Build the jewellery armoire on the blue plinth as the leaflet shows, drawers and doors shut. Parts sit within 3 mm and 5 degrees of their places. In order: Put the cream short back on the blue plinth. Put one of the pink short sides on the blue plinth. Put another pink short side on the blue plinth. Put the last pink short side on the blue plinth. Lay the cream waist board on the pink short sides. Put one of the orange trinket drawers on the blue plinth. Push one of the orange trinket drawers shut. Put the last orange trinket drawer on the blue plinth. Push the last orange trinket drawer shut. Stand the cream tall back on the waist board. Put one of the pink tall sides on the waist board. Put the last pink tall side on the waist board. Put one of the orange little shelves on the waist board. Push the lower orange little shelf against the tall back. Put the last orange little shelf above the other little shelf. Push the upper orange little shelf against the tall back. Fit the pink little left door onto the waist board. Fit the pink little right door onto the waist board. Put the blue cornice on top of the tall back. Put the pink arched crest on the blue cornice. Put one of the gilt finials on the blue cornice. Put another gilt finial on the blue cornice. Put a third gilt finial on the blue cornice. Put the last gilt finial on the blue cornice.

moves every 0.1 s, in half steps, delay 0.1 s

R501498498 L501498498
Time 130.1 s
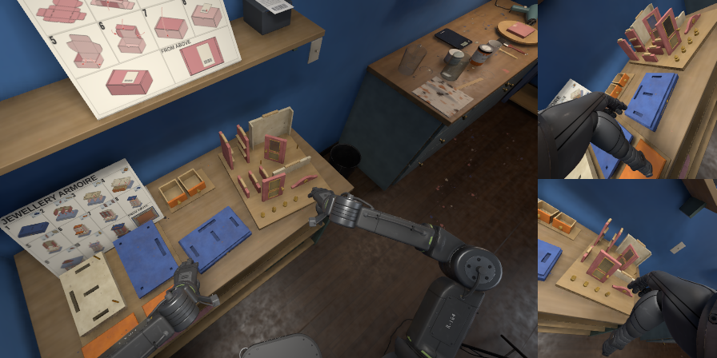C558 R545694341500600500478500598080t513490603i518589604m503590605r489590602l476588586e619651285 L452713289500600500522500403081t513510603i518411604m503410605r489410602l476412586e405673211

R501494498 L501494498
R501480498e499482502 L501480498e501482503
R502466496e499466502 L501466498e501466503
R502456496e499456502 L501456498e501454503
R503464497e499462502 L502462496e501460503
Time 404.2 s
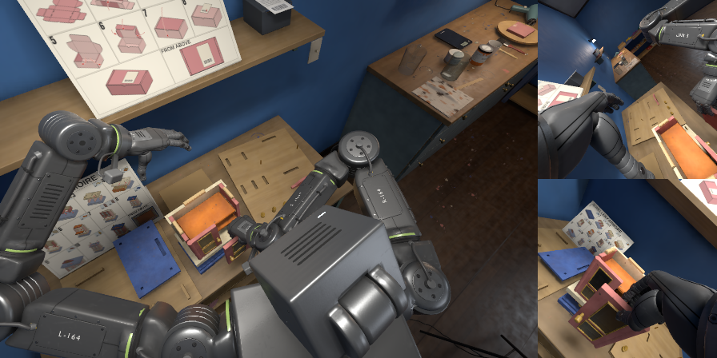C558 R484688314488599506427487568005t513529604i519547606m505546606r492535548l483532545e560630346 L446627337507600506427509432081t513520598i517401598m503400599r489400596l476403579e398621261

hold
R500496500
R498488519e510478498
R495478544501502498500e525466503
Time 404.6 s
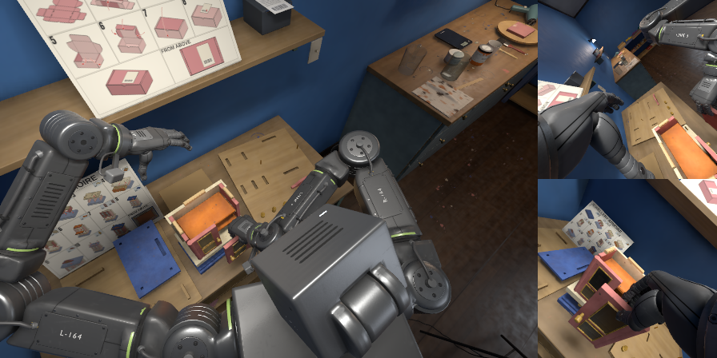C558 R484688314488599506427487568005t513529604i519547606m505546606r492535548l483532545e560630346 L446627337507600506427509432081t513520598i517401598m503400599r489400596l476403579e398621261

R491468573e535458501
R485462590499504497500
R477470593499504497500
R472484584
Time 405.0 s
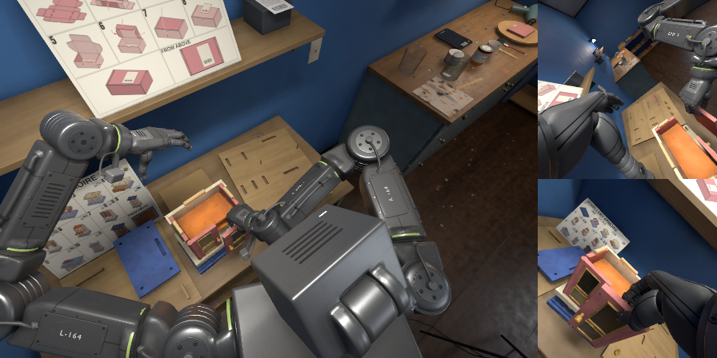C558 R482685323490599506428488568005t513529604i519547606m505546606r492535548l483532545e564624346 L446627337507600506427509432081t513520598i517401598m503400599r489400596l476403579e398621261

R470504561
R475522535
R483522514
hold
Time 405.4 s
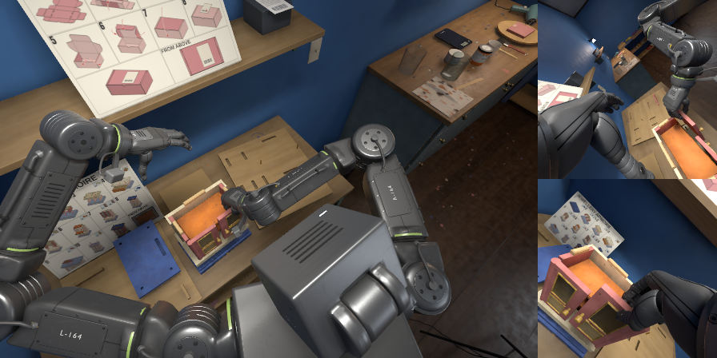C558 R477684334491599506429489569005t513529604i519547606m505546606r492535548l483532545e566624347 L446627337507600506427509432081t513520598i517401598m503400599r489400596l476403579e398621261

hold
R503500499
hold
hold
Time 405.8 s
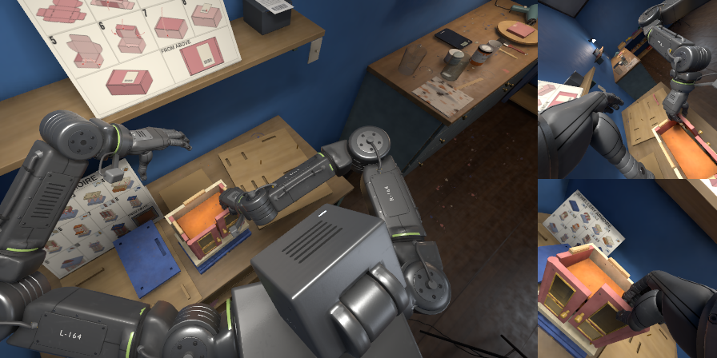C558 R476686335490599506429489569005t513529604i519547606m505546606r492535548l483532545e565626347 L446627337507600506427509432081t513520598i517401598m503400599r489400596l476403579e398621261

hold
hold
hold
R503498499
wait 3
R501500498
R497500501501500498500
R495502502e490492498
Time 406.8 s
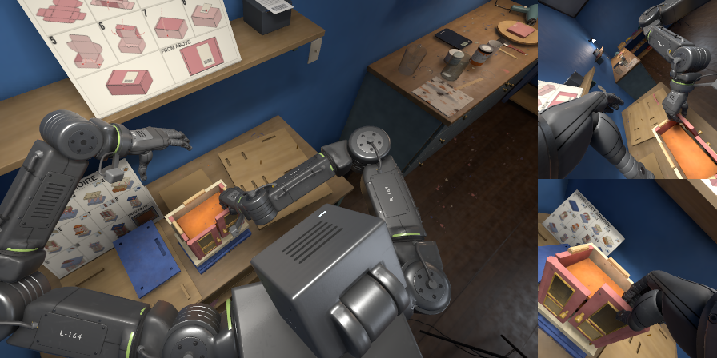C558 R476687336490599506429489569005t513529604i519547606m505546606r492535548l483532545e565626347 L446627337507600506427509432081t513520598i517401598m503400599r489400596l476403579e398621261

R492502503e484498497
R493504501e488496497
R498508499e494502499
R501510498e494510499
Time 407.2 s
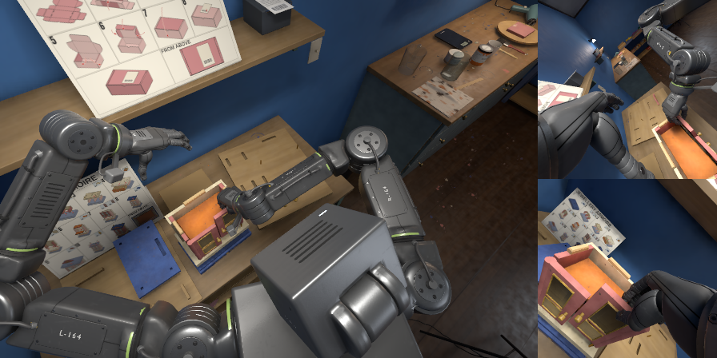C558 R474687336491599506429490569005t513529604i519547606m505546606r492535548l483532545e563626346 L446627337507600506427509432081t513520598i517401598m503400599r489400596l476403579e398620261

R503512499e497510501
R503512499
R503514499
R503514497
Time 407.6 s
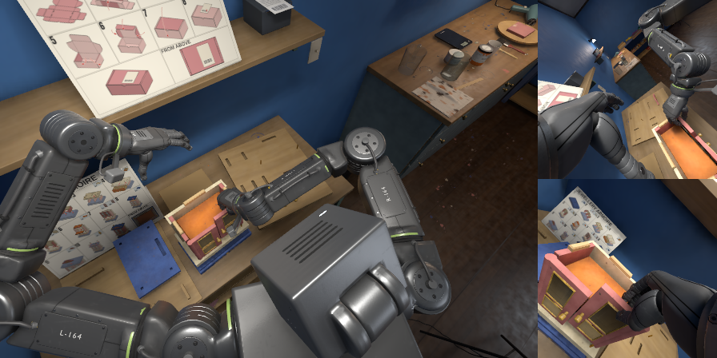C558 R474689336491599506429489569005t513529604i519547606m505546606r492535548l483532545e562627346 L446627337507600506427509432081t513520598i517401598m503400599r489400596l476403579e398621261

R503514497
R503514497
R503514497
R503514497
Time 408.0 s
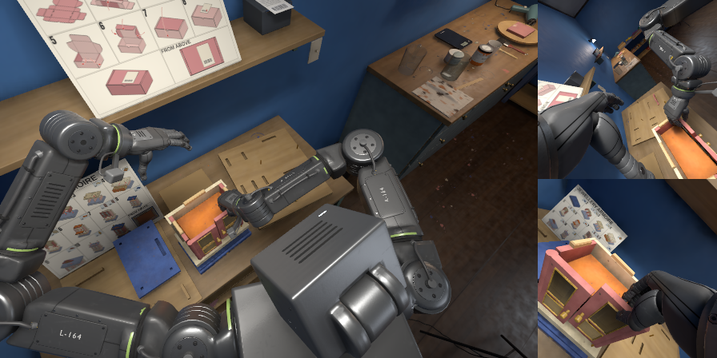C558 R474692336491599506429490569005t513529604i519547606m505546606r492535548l483532545e562629347 L446627337507600506427509432081t513520598i517401598m503400599r489400596l476403579e398621261

R503512497
R503512499
R503514499
R503514499
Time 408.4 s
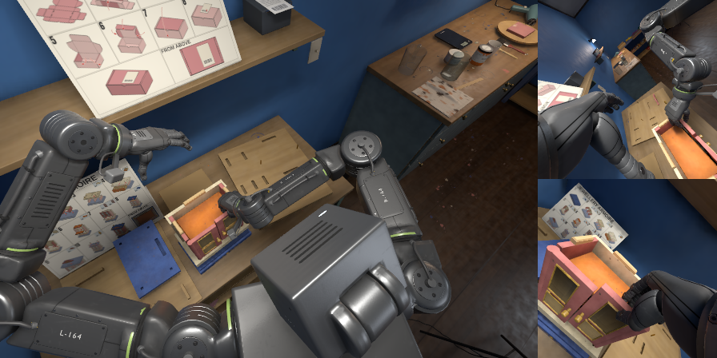C558 R474694336491599506429489569005t513529604i519547606m505546606r492535548l483532545e562630347 L446627337507600506427509432081t513520598i517401598m503400599r489400596l476403579e398621261

R503514497
R503512497
R503514497
R503514497
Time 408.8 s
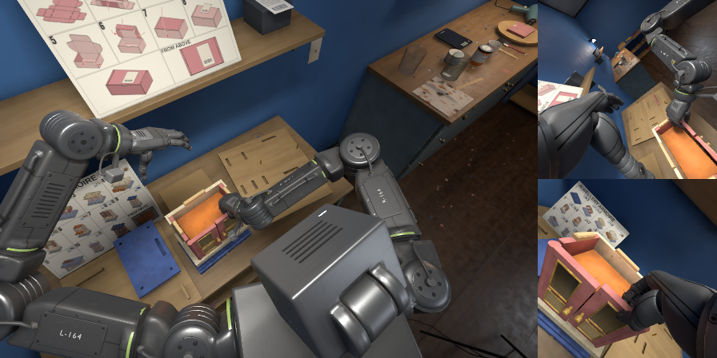C558 R474697336491599506429489569005t513529604i519547606m505546606r492535548l483532545e562632347 L446627337507600506427509432081t513520598i517401598m503400599r489400596l476403579e398621261

R503514499
R503510499
hold
hold
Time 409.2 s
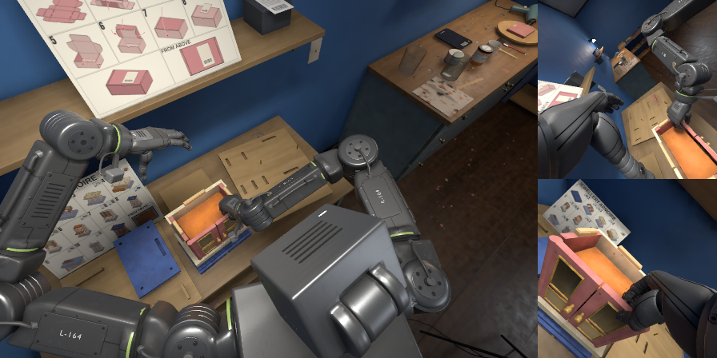C558 R474699336491599506429489569005t513529604i519547606m505546606r492535548l483532545e561634347 L446627337507600506427509432081t513520598i517401598m503400599r489400596l476403579e398621261

hold
R503504499500504500500
R501506498500508500500
R501508498
R501506498500506500500
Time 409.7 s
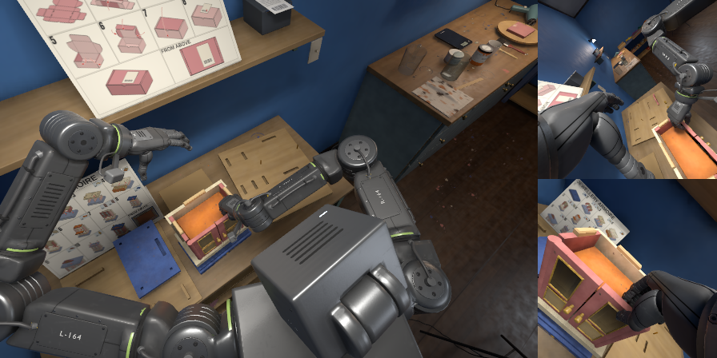C558 R474699336491599506430489571005t513529604i519547606m505546606r492535548l483532545e561634347 L446627337507600506427509432081t513520598i517401598m503400599r489400596l476403579e398621261

hold
R503506499
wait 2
Rt501518493i498490496m500490495l500500501
Rt499500500i500499500m500499500l500500501
Rt500499500i500501500m500501500l501500500
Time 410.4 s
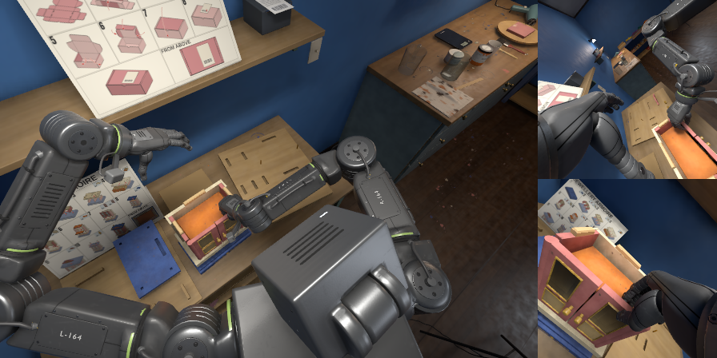C558 R474699336491599507431489572006t513528604i519547606m505546606r492535548l483532545e560635347 L446627337507600506427509432081t513520598i517401598m503400599r489400596l476403579e398621261

R503506499t500499500i500502500m499502500l500500499
Rt500499500i500502500m500502500
Rt500498500i500503500m500502500
Rt500493500i500508500m500509500r500499503l500500502
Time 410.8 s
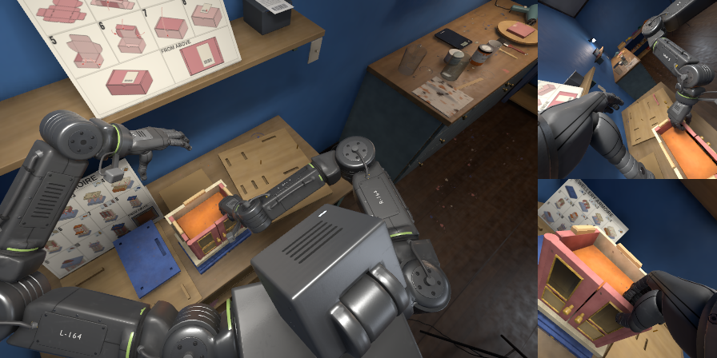C558 R474700337492599507431490572011t512526604i519550606m505549606r492535548l482532545e560635347 L446627337507600506427509432081t513520598i517401598m503400599r489400596l476403579e398621261

Rt500490500i500512499m500513499
Rt500493500i501509499m500510499
Rt500497500r500500504l500501503
Rr500500504
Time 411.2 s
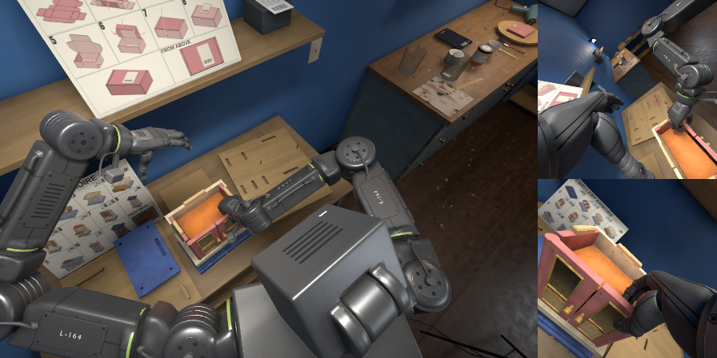C558 R474700336492599507431489572030t512517604i519560605m505560605r492534550l482532547e560635347 L446627337507600506427509432081t513520598i517401598m503400599r489400596l476403579e398621261

hold
Rr500500502l500500501
hold
hold
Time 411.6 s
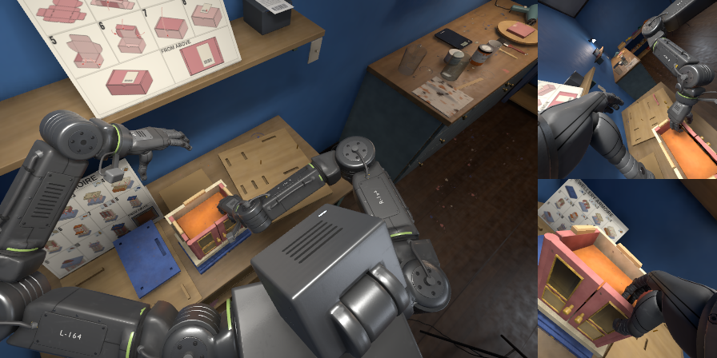C558 R474700336492599507431490572032t512517604i520561605m505561605r492534554l482533549e560635347 L446627337507600506427509432081t513520598i517401598m503400599r489400596l476403579e398621261

hold
hold
hold
R503484497
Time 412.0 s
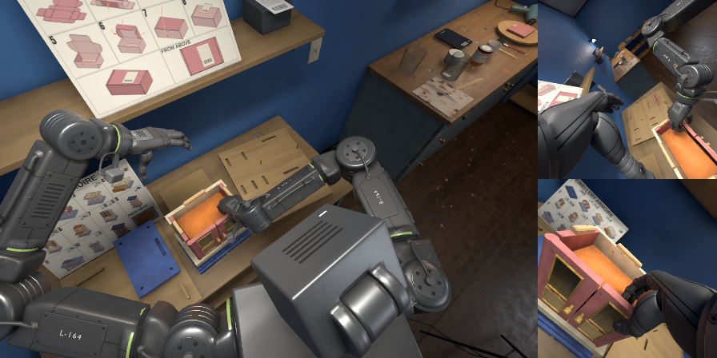C558 R474700336492599507431490572032t512517604i520561605m505561605r492534555l482532550e560635347 L446627337507600506427509432081t513520598i517401598m503400599r489400596l476403579e398621261

R503458497e503468499
R519438507498504499500e519452502
R548430520496512498500e550444506
R580442537492520498500
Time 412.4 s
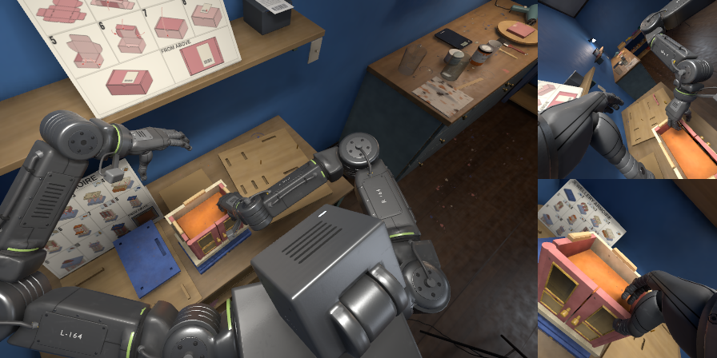C558 R475694337492599506432490573032t512517604i520561605m505561605r492534555l482532550e561632347 L446627337507600506427509432081t513520598i517401598m503400599r489400596l476403579e398621261

R606470547490526498500
R622492556488528497500e617488503 L519504498
R631508560486530496500e623496497 L544516496502498496500
R633512561486532496500e620500489 L571530493501494494500
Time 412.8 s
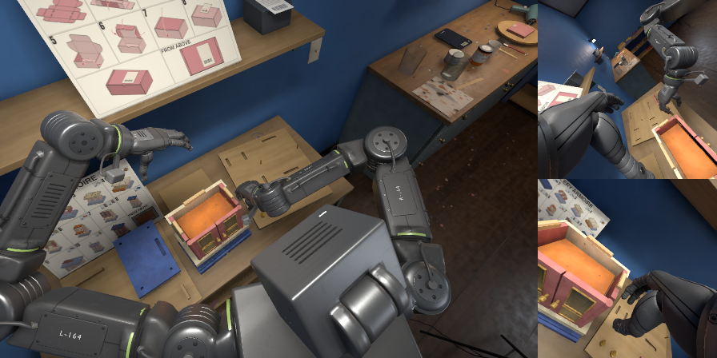C558 R491689344493600502442494581032t512517604i520561605m505561605r492534555l482532550e575627348 L447627337507600506427509432081t513520598i517401598m503400599r489400596l476403579e398621261

R633514559485532495500e623502482 L600544489501492489500
R633514559486532496500e616504474 L619552486501492487500
R633516559485532495500e616504468 L630558485502492486500
R633516561486532496500e612504462 L635558485502492486500
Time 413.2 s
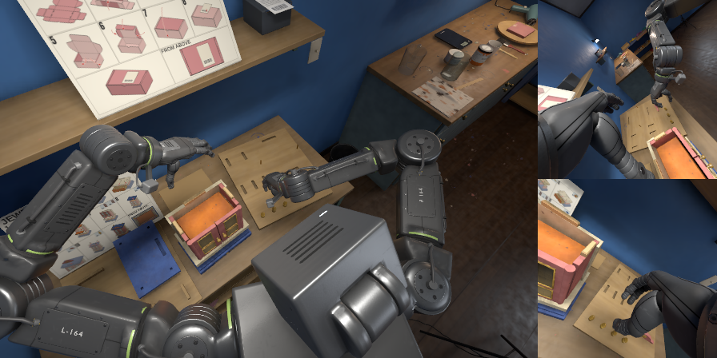C558 R511691354495600495457502590032t512517604i520561605m505561605r492534555l482532550e594627345 L461634336511599507430513430081t513520598i517401598m503400599r489400596l476403579e398621262

R633516559486532496500e606506456 L636560486502490486500
R633516561486532496500e599506453 L636560486502490486500
R633514561487532494500e591506452 L635560485502490486500
R633514561487532494500e580508451 L635560483502492486500
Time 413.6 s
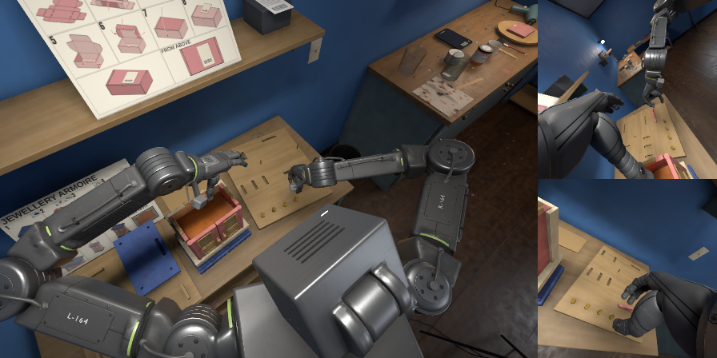C558 R531694363495599488473510596032t512517604i520561605m505561605r492534555l482532550e612628339 L482644334517598508435518426081t513520598i517401598m503400599r489400596l476403579e400620268

R633514559487532494500e568506452 L635560483503492484500
R633516561486532496500 L635562483503492484500
R631516560486532496500 L636562486503492484500
R631516560486532496500 L636562486502492486500
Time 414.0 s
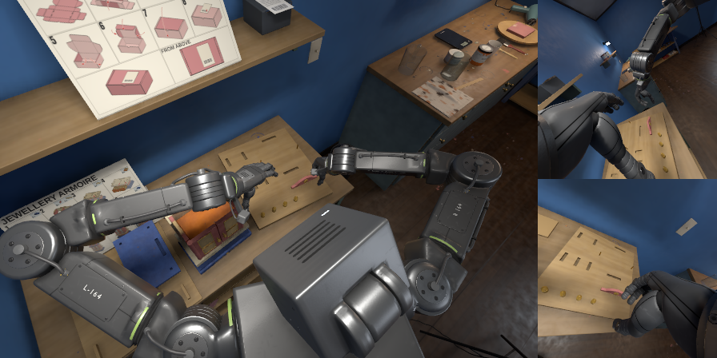C558 R552696373495598482490518598032t512517604i520561605m505561605r492534555l482532550e624629331 L503653332524597510440523423081t513520598i517401598m503400599r489400596l476403579e406618282

R632516559486532496500 L636560486502490486500
R632514559486532496500 L637558484503490484500
R632514559487532494500e520504481 L635558483503490484500e621562620
R629514559487532494500e511502490 L635558483503490484500e631572607
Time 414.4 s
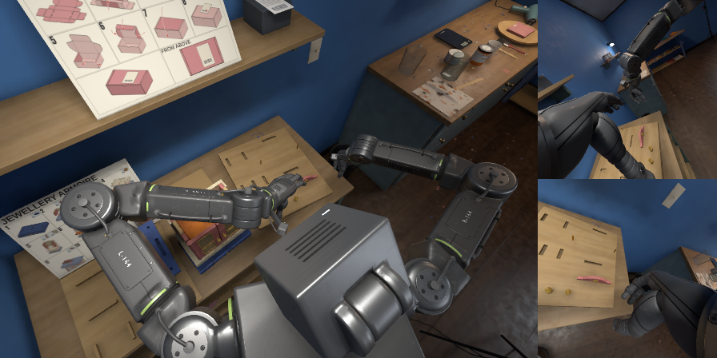C558 R572699382493597475507526596032t512517604i520561605m505561605r492534555l482532550e631631324 L524663331530595512446527420081t513520598i517401598m503400599r489400596l476403579e420623303

R625512558487530494500e504502495 L635560485503490484500e640578593
R612510549489528495500e499504502 L633560484503490484500e641584576
R595510542491524496500 L628558484503490484500e643582557
R568506529493518497500 L617552486504490486500e628572542
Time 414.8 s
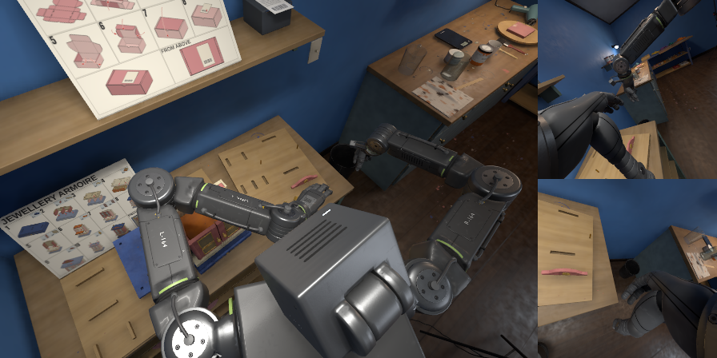C558 R592701391490595469523532592032t512517604i520561605m505561605r492534555l482532550e633631322 L545673329536592515452532418081t513520598i517401598m503400599r489400596l476403579e441634319

R539502516 L598544488503492488500
L570532491
L539518492503496495500
L516508494
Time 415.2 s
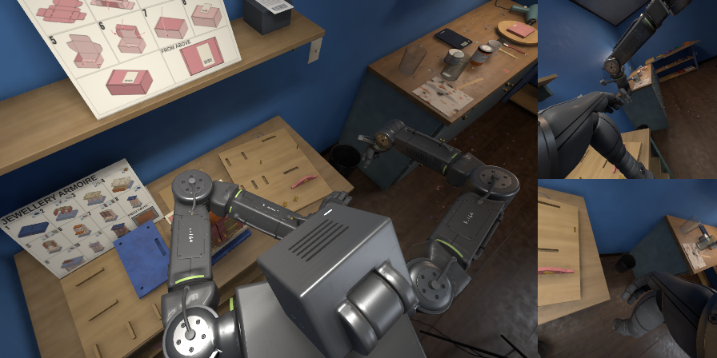C558 R599702394489594467529535589032t512517604i520561605m505561605r492534555l482532550e632632323 L560679327541590517457535417081t513520598i517401598m503400599r489400596l476403579e458644324

hold
hold
hold
hold
hold
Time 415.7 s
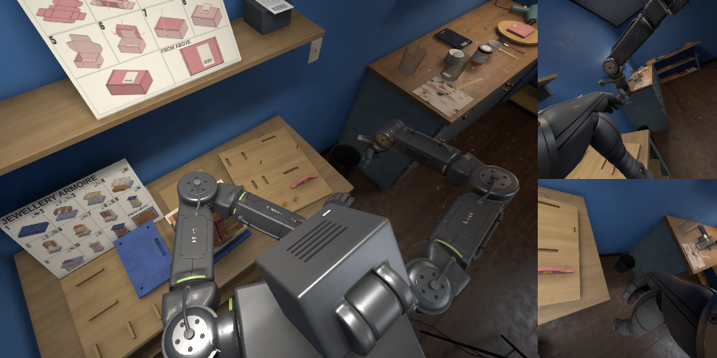C558 R599702394489594467529534589032t512517604i520561605m505561605r492534555l482532550e632632323 L561680327541589518459536416081t513520598i517401598m503400599r489400596l476403579e461646324

R497498497 L496500498
R493498497 L495500497
hold
hold
R497498497
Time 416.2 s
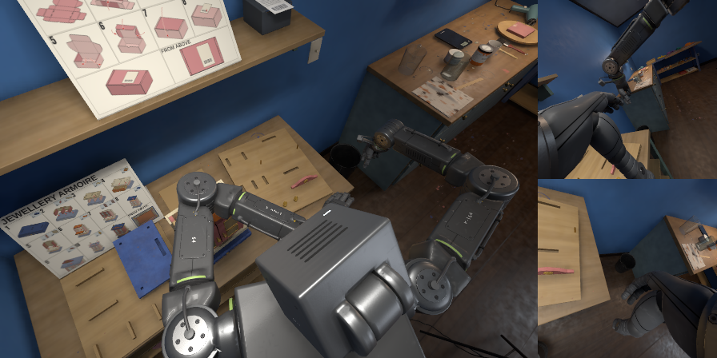C558 R598702394490594467529534589032t512517604i520561605m505561605r492534555l482532550e632632323 L561680327542589518459536417081t513520598i517401598m503400599r489400596l476403579e461646324

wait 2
B500500502
B500502507
B500504516
B500506525
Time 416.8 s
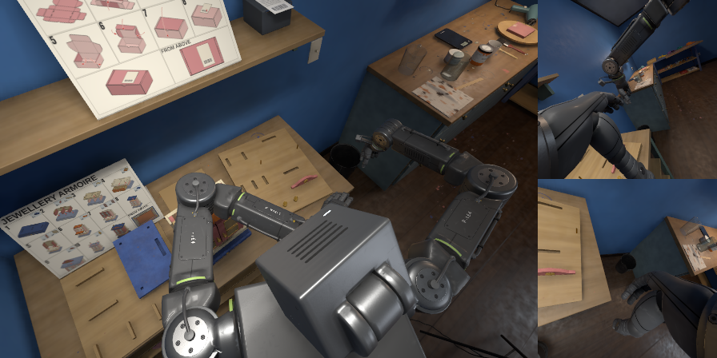C558 R596702395490594467528534590032t512517604i520561605m505561605r492534555l482532550e631632324 L560680328541589519460536416081t513520598i517401598m503400599r489400596l476403579e460646323

B501508534
B501510542
B500512550
B500513557
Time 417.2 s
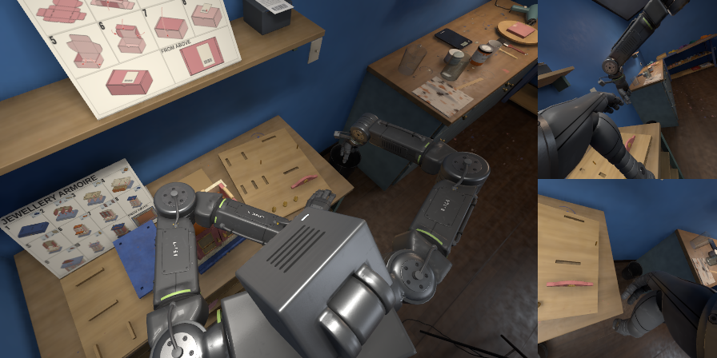C558 R576702401493594466518534592032t512517604i520561605m505561605r492534555l482532550e620632333 L547680330539589523469536412081t513520598i517401598m503400599r489400596l476403579e449646316

B500515563
B500516568
B500517573
B500518578
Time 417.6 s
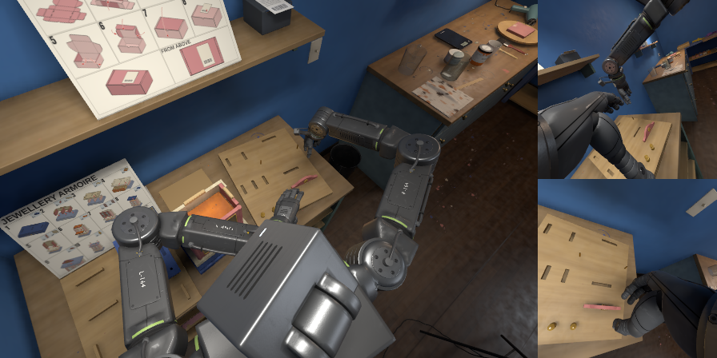C558 R540702405500594466501534594032t512517604i520561605m505561605r492534555l482532550e597632346 L524680330534589530486536408081t513520598i517401598m503400599r489400596l476403579e432646300

B500519582
B500520584
B500520585
B500520586
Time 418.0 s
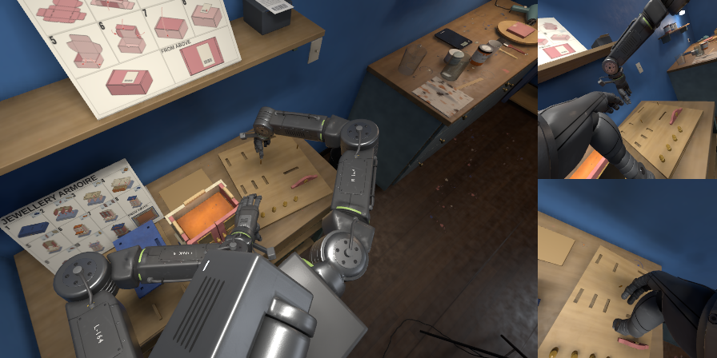C558 R493702401508594467478534591032t512517604i520561605m505561605r492534555l482532550e563632357 L495680325526589537508536407081t513520598i517401598m503400599r489400596l476403579e414646274

B500520586
B500520585
B500520583
B500519580
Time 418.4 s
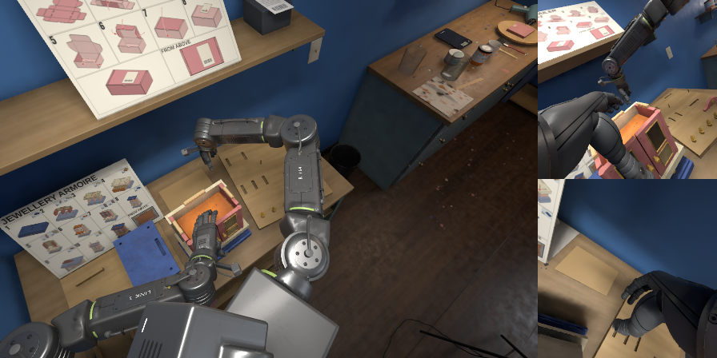C558 R447702386516594470456534583032t512517604i520561605m505561605r492534555l482532550e526632360 L468680312516589542531536412081t513520598i517401598m503400599r489400596l476403579e402646242

B500518575
B500516570
B501515565
B501514560
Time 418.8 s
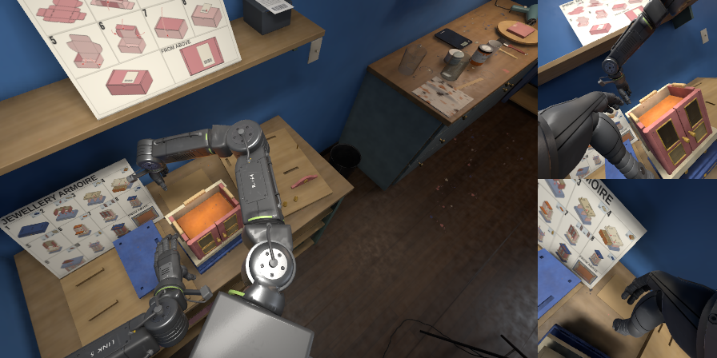C558 R411702363522594474440534572032t512517604i520561605m505561605r492534555l482532550e493632355 L448680296507589545549536421081t513520598i517401598m503400599r489400596l476403579e398646213

B500512553
B500510545
B500509537
B501507528
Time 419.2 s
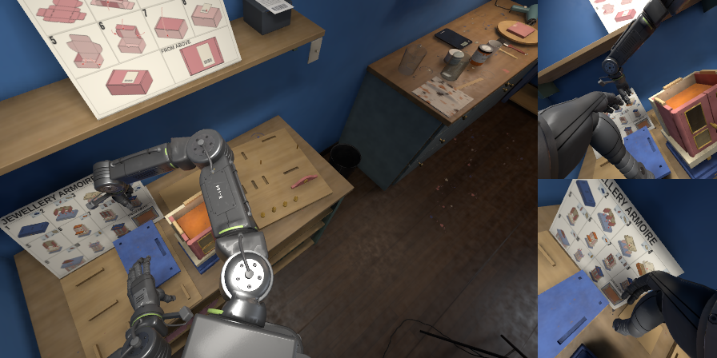C558 R389702343526594477430534562032t512517604i520561605m505561605r492534555l482532550e470632347 L436680282500589545560536429081t513520598i517401598m503400599r489400596l476403579e399646192

B500505520
B500502511
hold
hold
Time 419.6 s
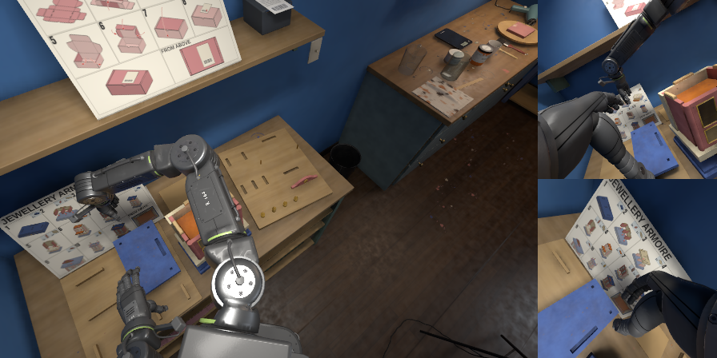C558 R383702336527594479427534559032t512517604i520561605m505561605r492534555l482532550e461632343 L432680277498589545564536432081t513520598i517401598m503400599r489400596l476403579e400646183

hold
hold
hold
hold
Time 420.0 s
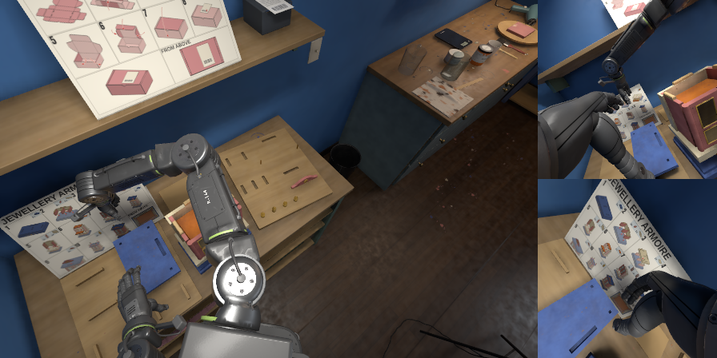C558 R383702336527594479427534559032t512517604i520561605m505561605r492534555l482532550e461632343 L432680278498589545563536432081t513520598i517401598m503400599r489400596l476403579e400646183

Li501501501r500501500
Lt500497502i501504503m501503502r500515503l500505504
Lt500493504i502507505m501506504r501549496l502530511
Lt503492505i502509505m502509505r502561473l505557498
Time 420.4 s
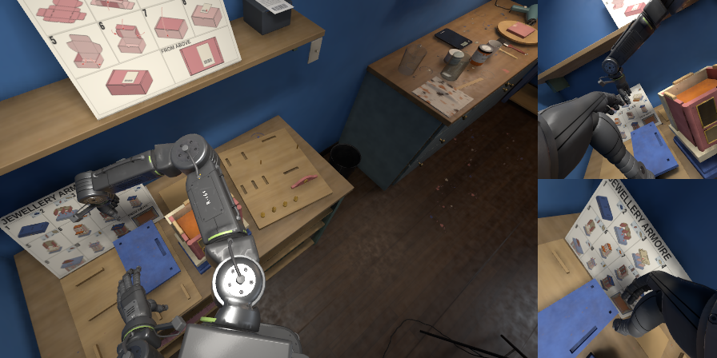C558 R383702336527594479427534559032t512517604i520561605m505561605r492534555l482532550e461632343 L432680278498589545563536432081t513519599i518403600m504402600r489410599l476406581e400646183

Lt501493504r502546459l506556471
Lt500496502m501505502r502519468l504532463
Lm500502501l501508476
Lt499499500l500500493
